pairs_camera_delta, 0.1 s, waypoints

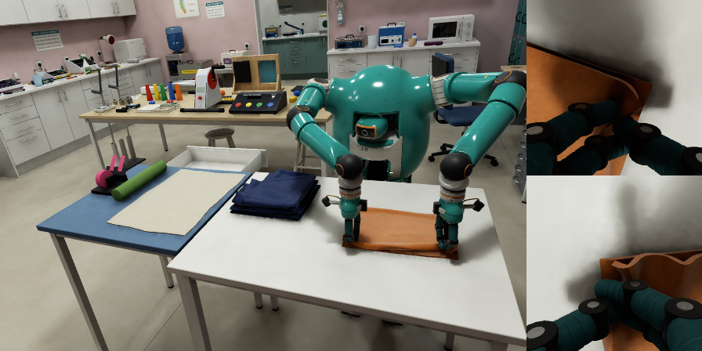R 264 187 1081, 12 90 41, 38 -43 82, 0, tips 0 0 143, 12 -5 141, -12 9 146. L 509 190 1007, 10 91 41, -9 42 -90, 0, tips 0 7 144, 12 -5 146, -12 7 142. Base. Camera 1476, -10 -90 -41

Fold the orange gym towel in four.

R: position x=-2 y=+2 z=-3 rotation rx=+0.0 ry=-0.5 rz=-0.2 grip=+3 thumb thumb_x=+0 thumb_y=-15 thumb_z=+2 index index_x=+0 index_y=+18 index_z=+5 middle middle_x=+0 middle_y=+4 middle_z=+1 | L: position x=+0 y=+2 z=-4 grip=+4 thumb thumb_x=+0 thumb_y=+7 thumb_z=+2 index index_x=+0 index_y=-9 index_z=+1 middle middle_x=+0 middle_y=-20 middle_z=+4 | base forward=+0 left=+0 turn_left=+0.0
